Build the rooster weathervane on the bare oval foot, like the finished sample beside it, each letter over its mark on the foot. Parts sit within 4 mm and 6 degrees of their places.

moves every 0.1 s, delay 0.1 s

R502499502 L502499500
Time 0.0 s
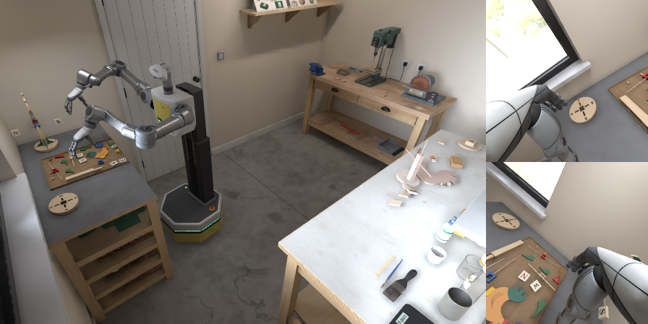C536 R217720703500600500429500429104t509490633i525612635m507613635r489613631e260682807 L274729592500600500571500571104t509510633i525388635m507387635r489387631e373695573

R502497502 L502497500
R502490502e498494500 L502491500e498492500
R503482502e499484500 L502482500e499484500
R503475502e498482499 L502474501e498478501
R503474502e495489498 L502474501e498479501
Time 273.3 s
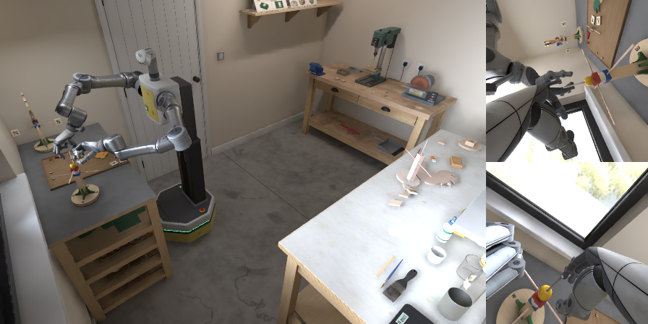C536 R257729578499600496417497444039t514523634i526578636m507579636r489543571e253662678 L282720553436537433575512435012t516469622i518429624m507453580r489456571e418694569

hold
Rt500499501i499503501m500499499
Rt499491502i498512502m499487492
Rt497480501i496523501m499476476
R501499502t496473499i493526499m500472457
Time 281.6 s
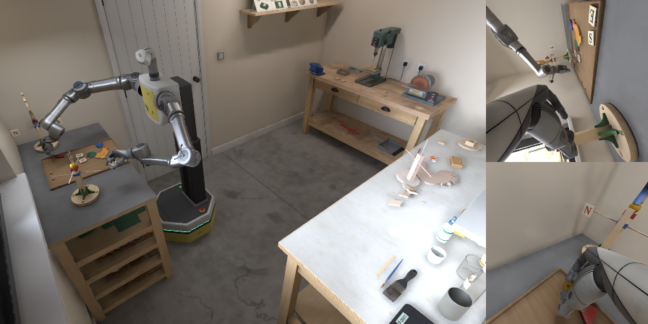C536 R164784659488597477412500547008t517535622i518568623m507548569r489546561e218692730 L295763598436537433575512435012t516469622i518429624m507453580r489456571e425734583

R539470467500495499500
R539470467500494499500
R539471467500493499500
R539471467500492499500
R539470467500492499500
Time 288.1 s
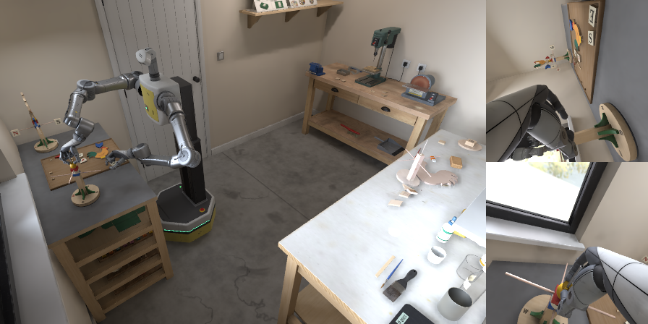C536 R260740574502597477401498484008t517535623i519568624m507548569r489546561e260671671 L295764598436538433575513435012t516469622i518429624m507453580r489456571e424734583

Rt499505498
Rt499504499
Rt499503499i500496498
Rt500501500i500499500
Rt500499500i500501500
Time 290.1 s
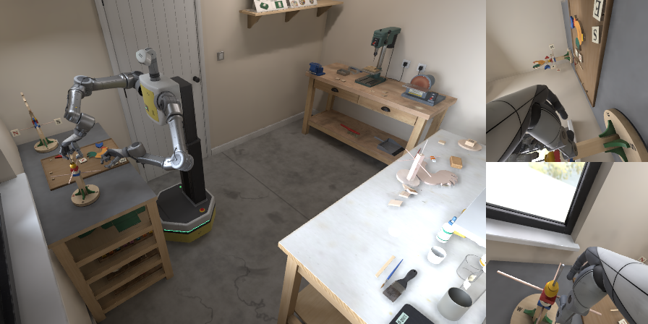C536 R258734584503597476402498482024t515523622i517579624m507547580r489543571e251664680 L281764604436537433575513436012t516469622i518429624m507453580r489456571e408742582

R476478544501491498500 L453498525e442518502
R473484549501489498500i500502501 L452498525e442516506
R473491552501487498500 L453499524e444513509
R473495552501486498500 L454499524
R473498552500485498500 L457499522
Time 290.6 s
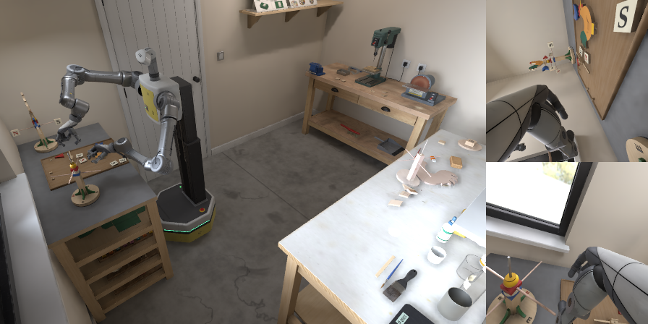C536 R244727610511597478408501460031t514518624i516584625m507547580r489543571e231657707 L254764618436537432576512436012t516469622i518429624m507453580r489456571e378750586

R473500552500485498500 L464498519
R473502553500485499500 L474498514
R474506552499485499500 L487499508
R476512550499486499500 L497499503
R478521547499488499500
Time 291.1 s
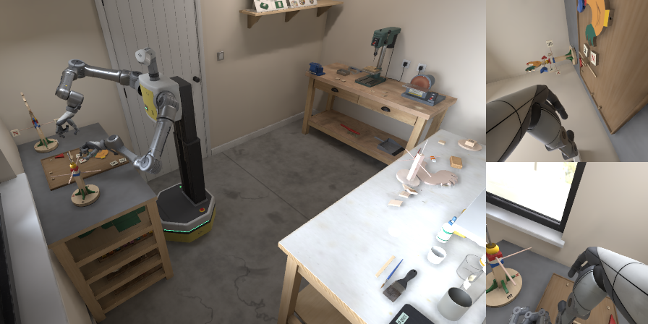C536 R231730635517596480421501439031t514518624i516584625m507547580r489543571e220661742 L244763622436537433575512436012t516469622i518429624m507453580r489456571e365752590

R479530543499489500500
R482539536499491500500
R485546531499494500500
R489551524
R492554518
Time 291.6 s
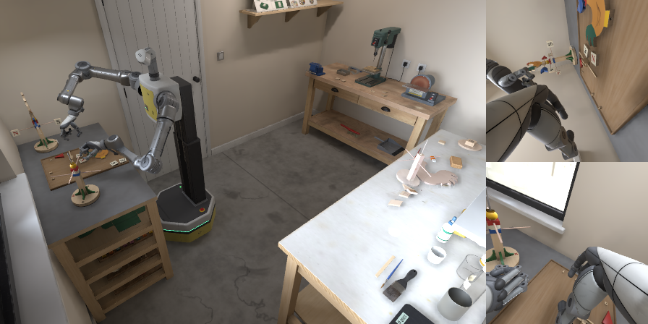C536 R222754654520596480430500429031t514518624i516584625m507547580r489543571e217673762 L244763622436537433575512435012t516469622i518429624m507453580r489456571e365752590

R494555514
R495556512e497530496
R497555511 Le498497498
R497552510
R497544509
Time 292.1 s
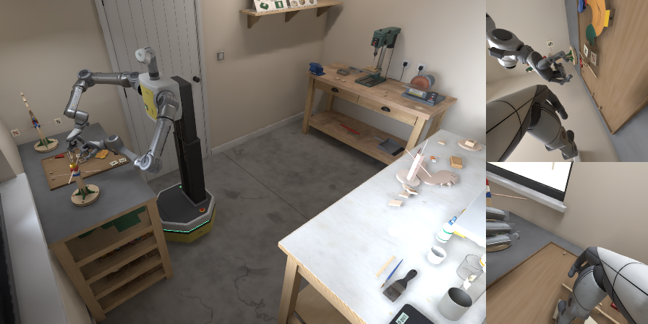C536 R219781660520596481430500429031t514518624i516584625m507547580r489543571e216690763 L244764622436538433575512435012t516469622i518429624m507453580r489456571e365752590

R497531507
R500517504
R502505501
hold
hold
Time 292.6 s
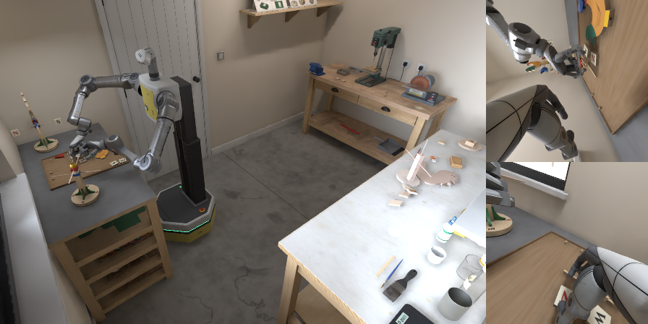C536 R218789661520596480430500429031t514518624i516584625m507547580r489543571e217695763 L244763622436537433575512435012t516469622i518429624m507453580r489456571e365752590

hold
hold
R502499499 L501499500
R502499498 L501499499
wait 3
R501507500
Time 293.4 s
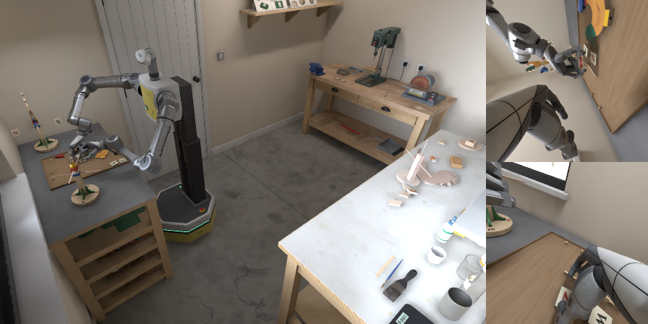C536 R218789661520596480430500429031t514518624i516584625m507547580r489543571e217696763 L244763622436537433575512435012t516469622i518429624m507453580r489456571e365752589

R501515500
R501519500
R502516500
R502512500
R502509501
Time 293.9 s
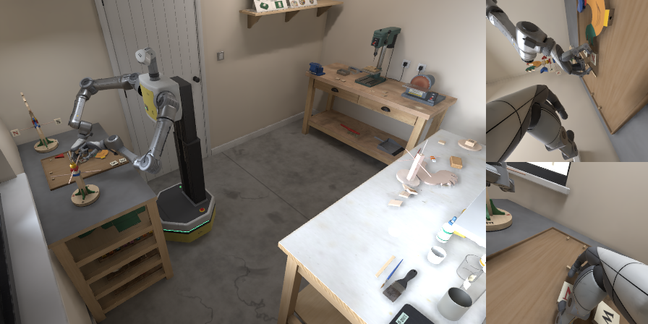C536 R218797660520596480430500429031t514518624i516584625m507547580r489543571e217702761 L244764622436538433575512435012t516469622i518429624m507453580r489456571e365752589

R501506501
R501504500
hold
hold
Rt500502499i500499499
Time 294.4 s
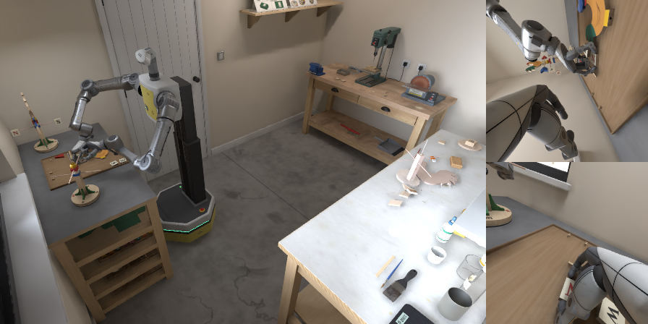C536 R218800660520596480430500429031t514518623i516583625m507547580r489543571e217703761 L244763622436537433575512435012t516469622i518429624m507453580r489456571e365752589

Ri500498500
Rt500506499i500494499m500500498r500501498
Rt500499500i500500499m500500501r500501500
Rt500503500i501497499m500500499r500500499
Rt500498499i500502499m500500501r500500501
Ri500501500
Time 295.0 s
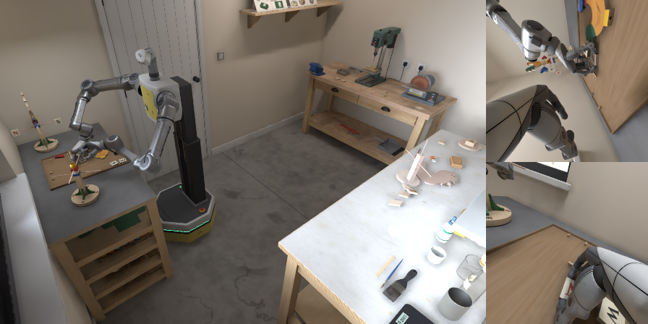C536 R218800661520596480430500429027t515521622i517581623m507547579r489544571e218703761 L244763622436537433575512435012t516469622i518429624m507453580r489456571e365752589

R502500500m500500501r500500501
hold
R501500500
Rt500501501i500498500
Rt501505501i501495500
hold
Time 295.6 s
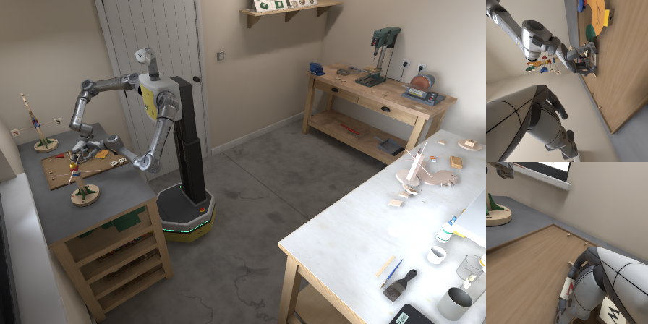C536 R218800660520596480430500429026t515521622i517579624m507547580r489544571e218704761 L244763622436537433575512435012t516469622i518429624m507453580r489456571e365752589

Rt500501500i500498500
Rt500503499i500496499m500500499r500500499
Rt500508498i501491497m500500497r500500497
Rt501512497i502488496m500500496
R502496501t501511497r500500497
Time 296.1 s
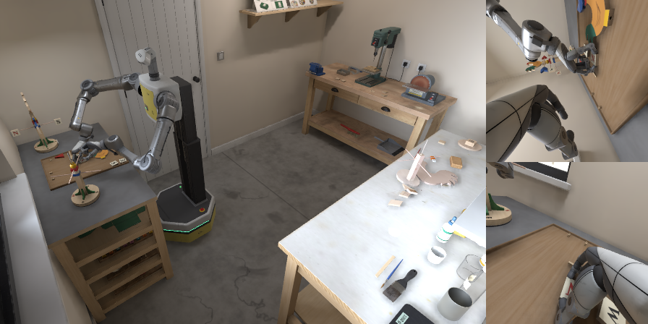C536 R218800660520596480430500429024t515522622i517577623m507547577r489544569e218704761 L244763622436537433575512435012t516469622i518429624m507453580r489456571e365752589

R502493501t501513498i502488497m500500497r500500497
R502487500t501512498m500500497r500500497
R502481500t501512498m500500497r500500497e498485497
R501476500t501512497m500500497r500501497
R501475500t501512497m500500497r500501497
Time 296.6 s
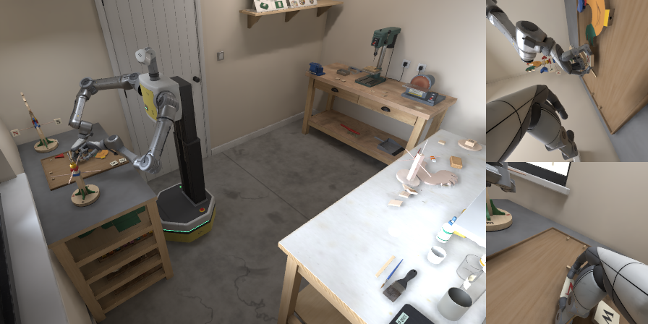C536 R218793661519596480429500429023t515523622i517577623m507547573r489544564e217698762 L244763622436537433575512435012t516469622i518429624m507453580r489456571e365751590

R502483500t501512498m500500497r500501497
Rt501512498m500500497
Rt501512498m500501498r500501498
Rt501512498m500501498
R501498498500501499500t501512498m500501499r500501499
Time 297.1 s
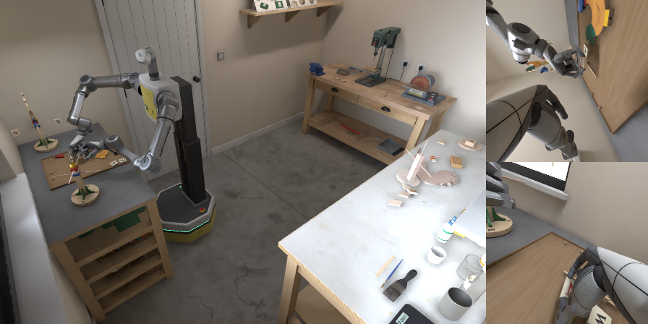C536 R218789661520596480429500429024t515523622i517577623m507548568r489546560e217695762 L244764622436537433575512435012t516469622i518429624m507453580r489456571e365751590

R500495487500503496500t501512498
R498492476500505491500t501512497
R496490467500509486500t501512497
R494489462500512482500t501512498
R495488461499514480500t501512498
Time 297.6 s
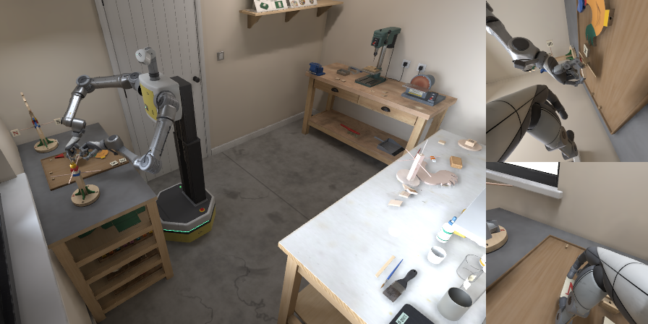C536 R217785648535591477423515438024t515523622i517577624m507548568r489546560e216693751 L244764622436537433575512436012t516469622i518429624m507453580r489456571e365751590

R495488463498515479500t501512498
R496489466498516479500t501512498 L502499501
R496490469498517479500t501512498
R497491469498518479500t501512498
R498491469498519480500t501512497
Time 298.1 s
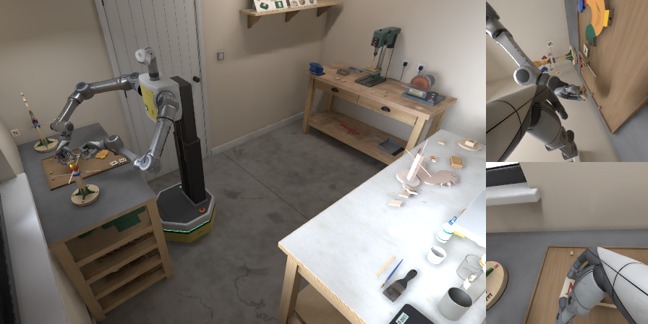C536 R214779627560569459420548464024t515523622i517577623m507548568r489546560e218702740 L244764622436537433575512435012t516469622i518429624m507453580r489456571e365751590

R498492471499519480500t501512497
R498492471499520481500
R498492472498520481500
R499491472497521482500
R499492472497521482500
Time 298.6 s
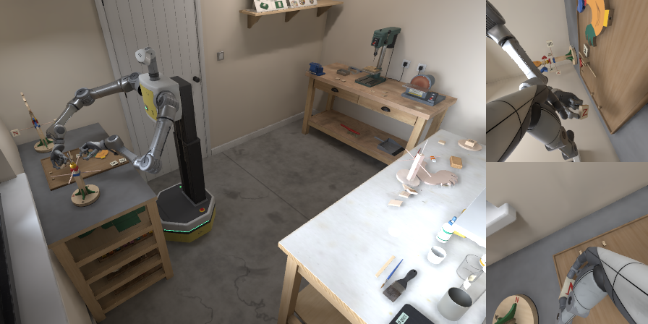C536 R213774611561546435433574490024t515523622i517577624m507548568r489546560e221708729 L244764622436537433575512435012t516469622i518429624m507453580r489456571e365751590

R499492471498521482500
R500492471497521483500
R500490470497522484500
R500490470496522484500
R501490469496522484500
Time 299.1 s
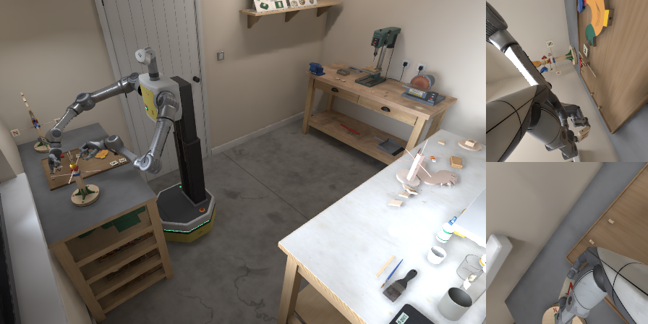C536 R211769593542525413459591506024t515523622i517577624m507548568r489546560e225712718 L244764622436537433575512435012t516469622i518429624m507453580r489456571e365751590

R502490467495522484500
R502489465495521485500
R503489464495520485500
R504488462495520486500
R506486460494518487500
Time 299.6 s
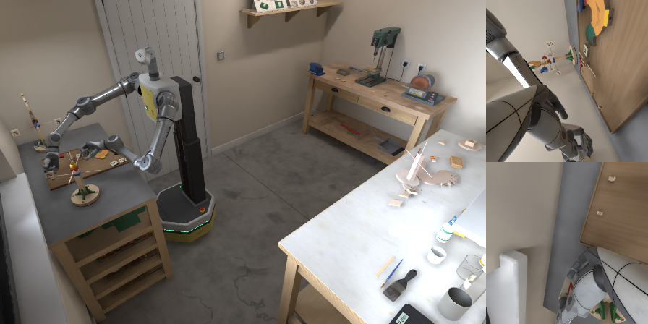C536 R210763573512509401489599507024t515523622i517577624m507548568r489546560e233713703 L244764622436537433575512436012t516469622i518429624m507453580r489456571e365751590

R509487462495516489500
R515490474496511493500
R519493487497507496500
R513496498
R506497502
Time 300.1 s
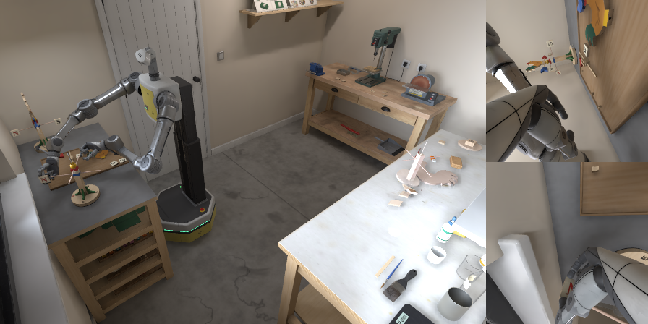C536 R216760563498503400500600503024t515523622i517577624m507548568r489546560e240712693 L244764622436537433575513435012t516469622i518429624m507453580r489456571e365751590

hold
hold
hold
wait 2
R501498503
hold
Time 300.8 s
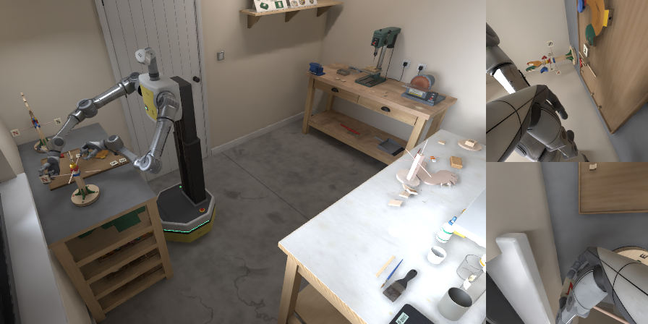C536 R216760563498503400500600503024t515523622i517577624m507548568r489546560e239712693 L244764622436537433575512435012t516469622i518429624m507453580r489456571e365751590

hold
hold
R504498503
R506498504499500499500
R506498504
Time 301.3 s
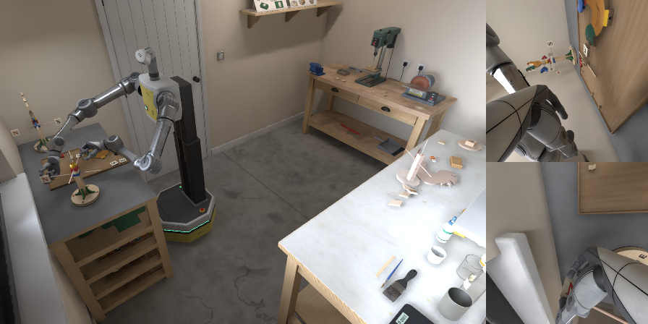C536 R217760564498502400500600502024t515523622i517577624m507548568r489546560e238711694 L244764622436537433575512435012t516469622i518429624m507453580r489456571e365751590

R505499503
R504498502
R504498502
R504498503
R504499503
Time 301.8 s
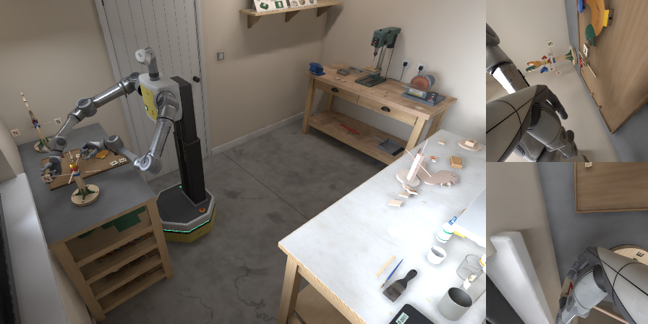C536 R219760564498502400501600502024t515523622i517577624m507548568r489546560e238710695 L244764622436537433575512435012t516469622i518429624m507453580r489456571e365751590

hold
hold
hold
R505498503
R508498503
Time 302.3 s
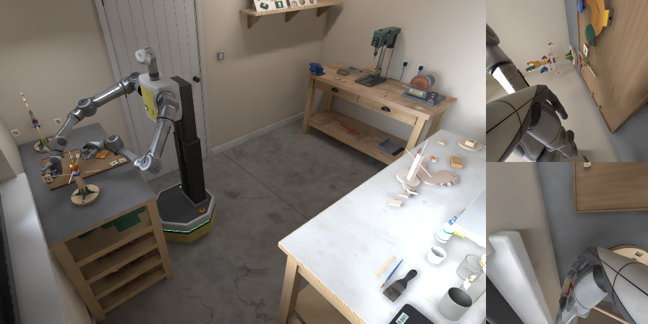C536 R220760564498502400501600502024t515523622i517577624m507548568r489546560e237710695 L244764622436537433575512435012t516469622i518429624m507453580r489456571e365751590

R509498503
R509498503
R508498503
R505498502
R503499502
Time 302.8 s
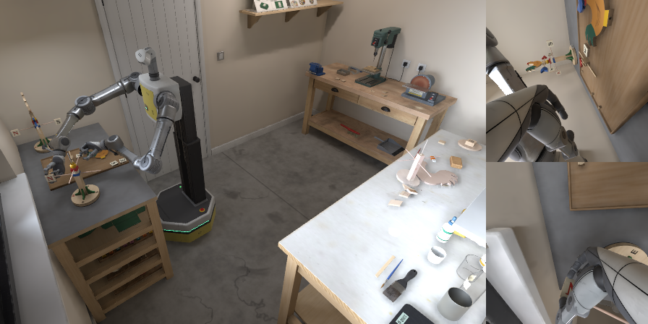C536 R223760565498502400501600502024t515523622i517577624m507548568r489546560e236707696 L244764622436537433575512435012t516469622i518429624m507453580r489456571e365751590

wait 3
Rt501506499i501493498
Rt500499500i500499500
Ri500501500
hold
Rt500499500i500501500
Ri500501500
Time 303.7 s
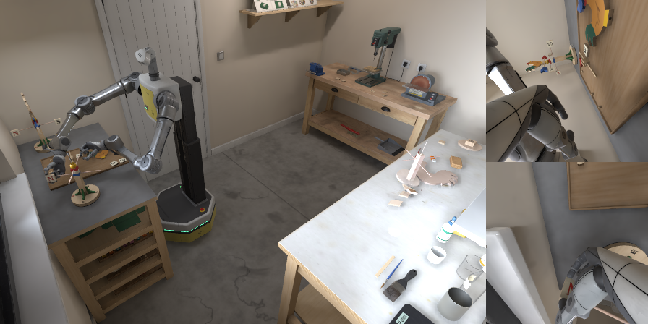C536 R223760565498502400501600502027t515520622i517580624m507548568r489546560e236707696 L244764622436537433575512435012t516469622i518429624m507453580r489456571e365751590

Rt499495502i499505501m500500501r500500501
Ri499506502m500499506r500498505
Rt499497502m500498508r500499506
Rm500499508r500499506
Rm500500506r500499506
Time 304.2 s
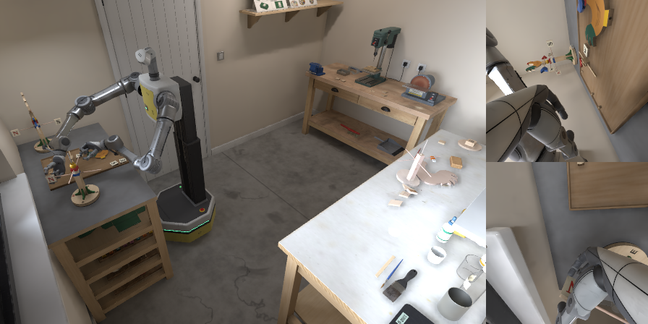C536 R223760565498502400501600502034t514516624i516585626m507547576r489545566e236707696 L244764622436537433575512435012t516469622i518429624m507453580r489456571e365751590

hold
R501498507t499497503i500503503m500500502r500499503 L503493505503501501500i500501500
R501498516t499495505i500505506m500500501 L509483510510503502500
R500498527500501499500t500501500i500497498m500500501r500500501 L513476514518506503500
R500500535501504495500t501505498i500495498e482481523 L515472516524508503500
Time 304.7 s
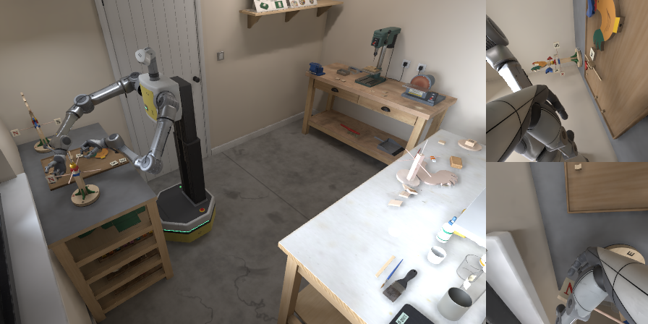C536 R223760572497502400502600502035t513515627i516586628m507547580r489543571e232704701 L248757626431547445571527435012t516469622i518429624m507453580r489456571e369751588

R498503541503507490500t501510496i501491497m500500498r500500498e482477523 L514471516527509502500
R496507544504510485500t501501497i500500499m500500501r500500501 L514472515527509501500
R495509544505513482500t499499500i500499499m500500501r500500501 L514473514525508501500
R494508543506514480500t499503501i500496499m500500498r500500498 L514474515522507500500
R494507540507515480500t500499500i500501499m500501500r499500500 L510480512514505499500
